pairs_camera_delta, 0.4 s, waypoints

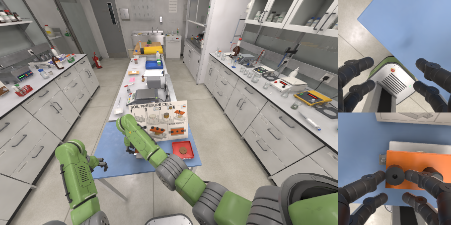R -212 236 729, -1 73 68, 98 -14 16, 24, tips 18 -19 147, 18 21 146, -18 18 147, -18 -18 147. L -409 345 641, 0 73 68, 62 -53 58, 57, tips 18 36 146, 18 -37 146, -18 -36 146, -18 36 146. Base. Camera 765, 0 -73 -68

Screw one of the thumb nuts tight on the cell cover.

R: position x=+2 y=+1 z=+1 rotation rx=-0.1 ry=-4.3 rz=-4.5 grip=-20 thumb thumb_x=+0 thumb_y=+42 thumb_z=-28 index index_x=+0 index_y=-54 index_z=-43 middle middle_x=+0 middle_y=-53 middle_z=-43 ring ring_x=+0 ring_y=+53 ring_z=-43 | L: position x=+0 y=+0 z=+0 rotation rx=+0.0 ry=-0.1 rz=+0.1 grip=+1 thumb thumb_x=+0 thumb_y=+0 thumb_z=+0 index index_x=+0 index_y=-1 index_z=+0 middle middle_x=+0 middle_y=+0 middle_z=+0 ring ring_x=+0 ring_y=+1 ring_z=+0 | base forward=+0 left=+0 turn_left=+0.0
